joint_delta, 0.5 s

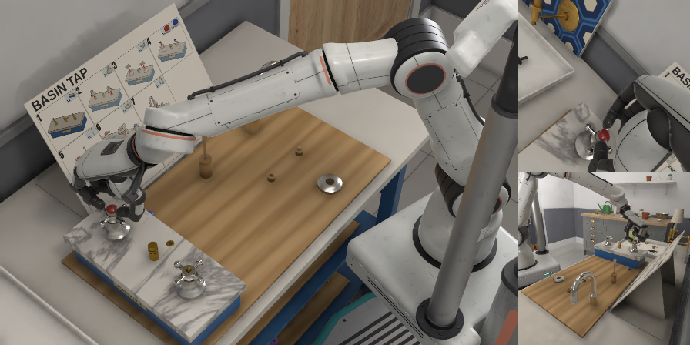R joints -62 20 91 -42 47 38, 422 577 148, 0 0 -100, 86 50 0, 14, tips 24 41 154, 25 89 156, 9 63 91, -14 60 81, -32 59 73. Torso joints 412. Camera -523 920 1352, 54 -39 -75, -58 -82 1

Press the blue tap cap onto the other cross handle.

R524463524513509512501t500500500i500503500m500499514r500496510l502497510
